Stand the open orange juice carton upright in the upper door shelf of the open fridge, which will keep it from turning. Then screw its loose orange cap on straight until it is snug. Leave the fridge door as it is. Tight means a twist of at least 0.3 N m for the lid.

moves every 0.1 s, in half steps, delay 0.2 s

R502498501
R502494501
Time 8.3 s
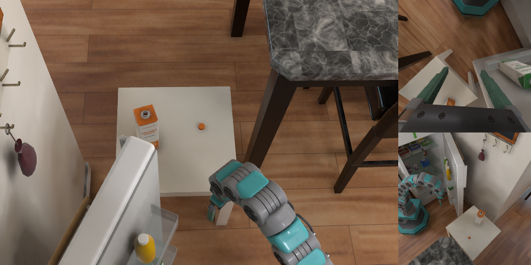C562 R534851369500600500433500426080e574785324

R503482499e500482500
R503464499e500464500
R502452501e500456500
R502446501e498456504
R500450500e499458502
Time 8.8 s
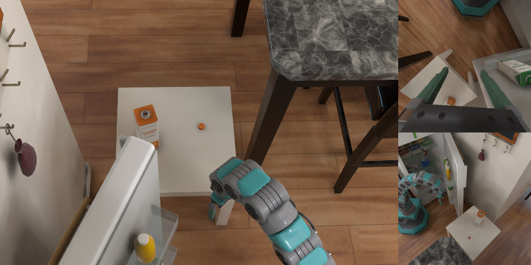C562 R535844369501600500433500426080e574779324

R501458498e500460500
R503460499e500462500
R502460501e500462500
R502470501e499462497
Re499476497
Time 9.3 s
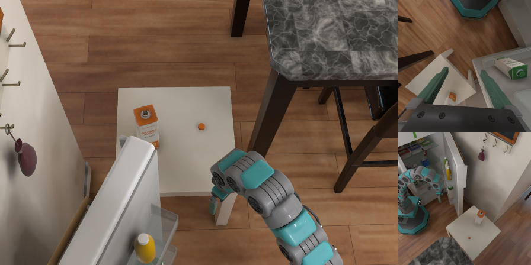C562 R535832369501600500433500426080e574767324

hold
hold
hold
hold
R492502514503502503500
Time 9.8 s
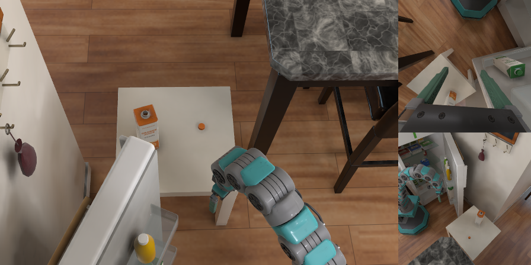C562 R535831369501600500433500426080e574764324

R479508528507504509500
R465514546513506514500
R454516563518510519500
R446520577523512523500
R442522586527512524500
R444524587527512524500
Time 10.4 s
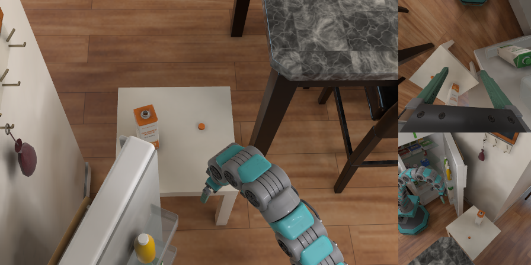C562 R525835381490599510429500430080e571768328

R445526589527512522500
R448526591529512523500
R450524592529512523500
R452524586529512523500
R450524581530512521500
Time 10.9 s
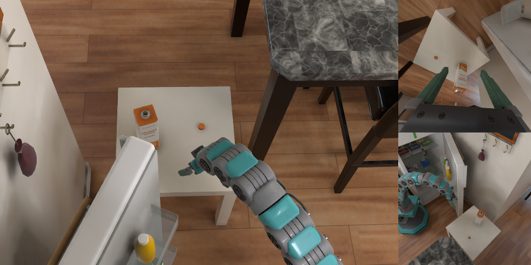C562 R508843407472589537421500439080e566775334

R443516572532512522500
R437510562533512520500
R432508552533514520500
R430510548531514520500
R436520549524510515500
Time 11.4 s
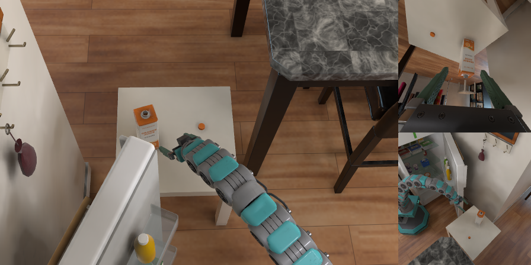C562 R494848424464572559415501448080e554786335

R444530550519506510500
R461526540512504507500
R481524529
R494512515
hold
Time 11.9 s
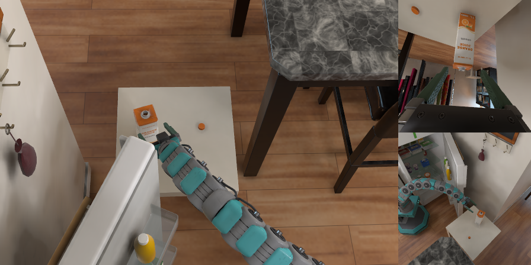C562 R479855436464559572411501455080e544801340

hold
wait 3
R502496501
hold
R502496501
hold
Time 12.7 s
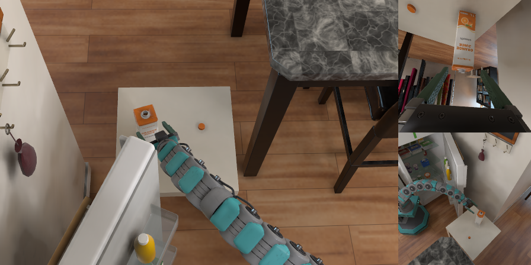C562 R478856437463558573411500454080e544802341

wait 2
R500506511
R497516523502502501500
R493532536499504502500
R489542545500504500500
R482548553500502500500
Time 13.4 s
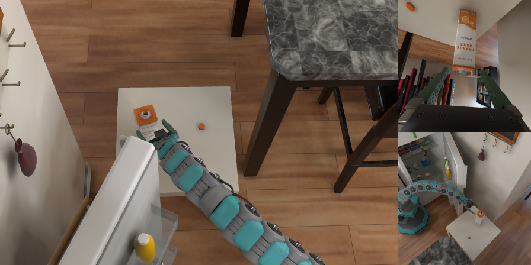C562 R477858441464557574411500455080e543806346

R477544555
R479538550501500503500
R483528540
R487522529
R492516523
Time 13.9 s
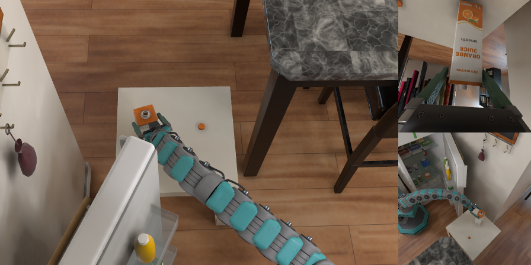C562 R471870455465558574410500457080e541823362

R497508512
hold
hold
hold
hold
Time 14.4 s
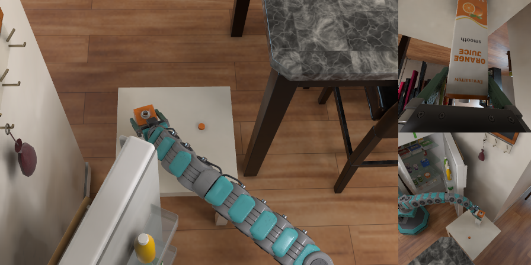C562 R470873458465557574410500457080e541827366

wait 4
R501498498500500500460
R501498498500500500460
R500498500500500500460
R500498500e501514507
R501498498500500500460
R503498499500500500490
R503488499500500500490
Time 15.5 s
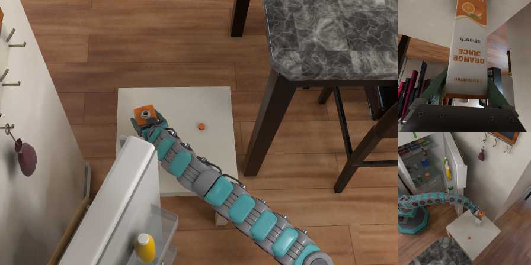C562 R470873458465557574410500457071e541828366

R503474499499500502490
R506450492501498503490
R515428480502496501490
R523414466500496500490
R528412455500494500490
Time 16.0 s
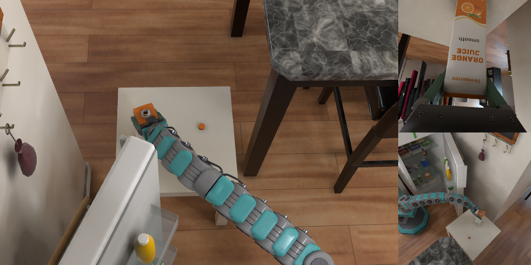C562 R471867457464557574410500456068e543822364

R529416447500492500500e526430450
R532424444500492500500e528438445
R536428441500490500500
R540426437500490500500
R542422431500490500500
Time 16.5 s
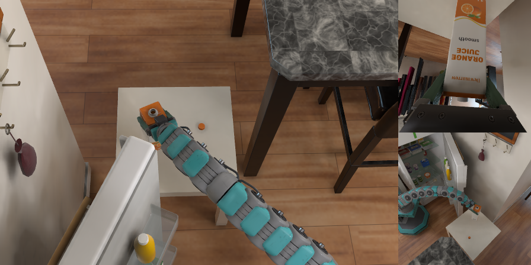C562 R479847444459557571413500450068e550801347

R542420427500490500500
R542424427498490499500
R542422427498488499500
R543424429500488500500
R541418428501488503500
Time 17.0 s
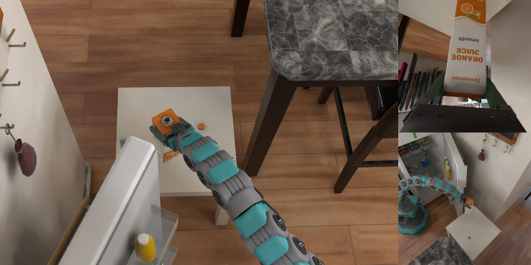C562 R491827426453558567419500442068e560781327

R539422429500490500500
R534416430500488500500
R531416428500488500500
R529414427502488501500
R524414428502486501500
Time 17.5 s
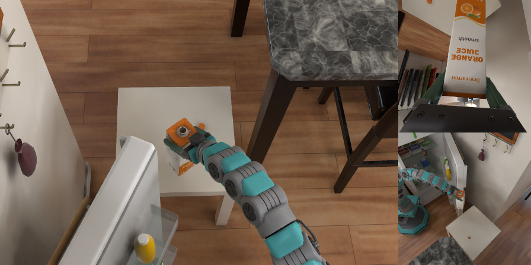C562 R501807407445558560426499433068e574767311

R519414430502486501500
R517410429504486502500
R511410429504486502500
R506412429502486501500
R502412429501484503500
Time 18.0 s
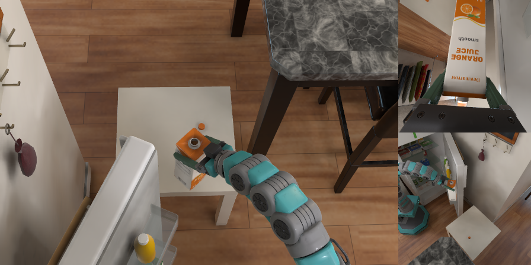C562 R507782385438558553435500424068e585758300

R498416428501482503500
R491422420502480501500
R482434414502476501500
R468462411501470503500
R453492411503466503500
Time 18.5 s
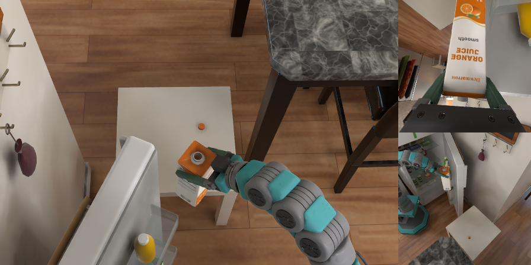C562 R505762363430559541449500414068e590752296

R445510420502470501500
R445514435499478497500
R450510464499486497500
R463502480
R482498492500498500500
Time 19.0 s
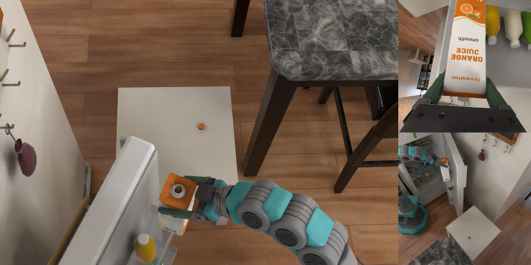C562 R491763344422557524470500405068e588753294

hold
hold
hold
R495496507500504500500
R488498508499508497500
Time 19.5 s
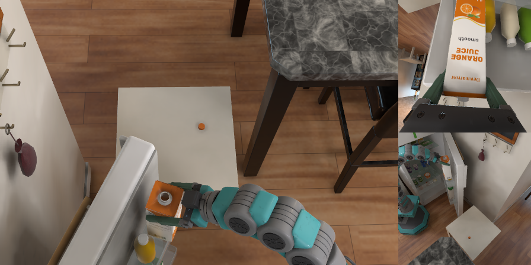C562 R488764343422558524471500404068e586753294

R480506516498510499500
R478518517500512500500
R490536509499508497500e476514481
R499544502e489514474
R506548501499502497500e498510475
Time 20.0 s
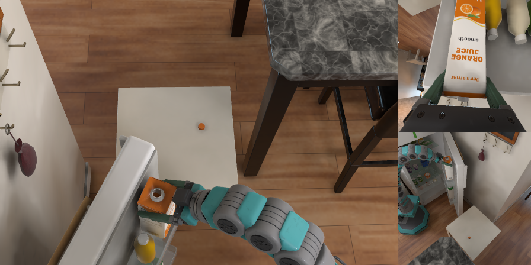C562 R483767346425558530463501407068e579756292

R505552498
R504550500
R506544496
R505532498
R505524498
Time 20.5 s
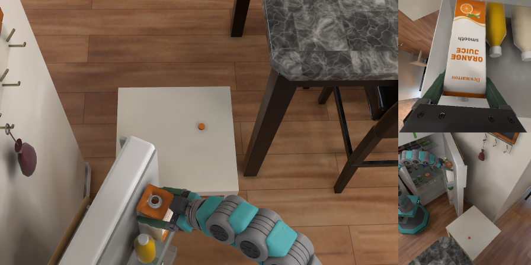C562 R483783347425558531462500407068e580759286

R506520501
R505514498
hold
hold
hold
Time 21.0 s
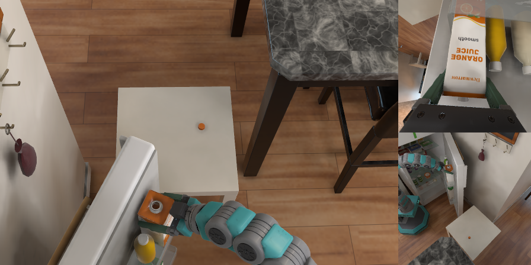C562 R483789346425559530462500407068e580760285

hold
hold
R504494502
R506494502
hold
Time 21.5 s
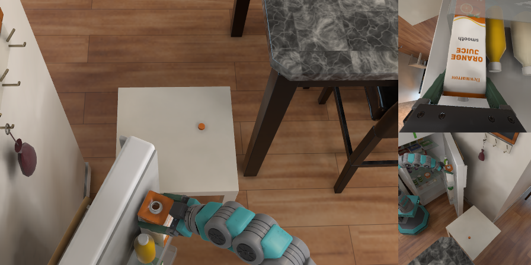C562 R483789346426559530463500407068e580760285

hold
hold
R503498499500500500512
hold
hold
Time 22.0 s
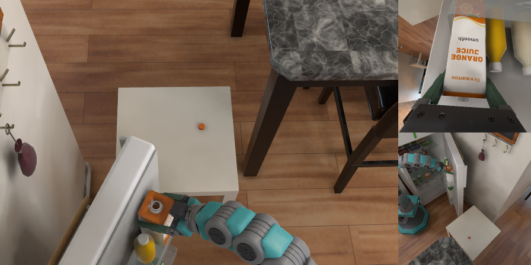C562 R483789347425559530462500407068e580760285

hold
hold
hold
R507490499
R515474495
